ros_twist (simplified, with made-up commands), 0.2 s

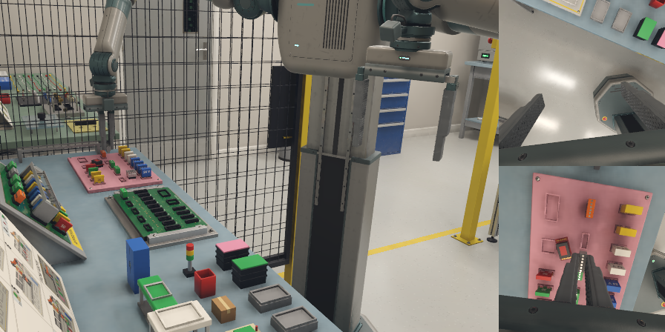R 304 -634 78, 0 0 -100, -87 50 0, 11. L 542 333 299, 0 0 -100, 0 -100 0, 128. Base. Camera 1381 531 514, -82 -48 -30, -52 86 4

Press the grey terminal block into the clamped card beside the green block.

right_twist: {linear: {x: 0.132, y: 0.187, z: 0.027}, angular: {x: 0.00, y: 0.00, z: 0.00}}
right_gripper: {position: 0.000}
left_twist: {linear: {x: 0.001, y: 0.005, z: -0.002}, angular: {x: 0.00, y: 0.00, z: 0.00}}
left_gripper: {position: 0.128}
cmd_vel: {linear: {x: 0.000, y: 0.000}, angular: {z: 0.00}}
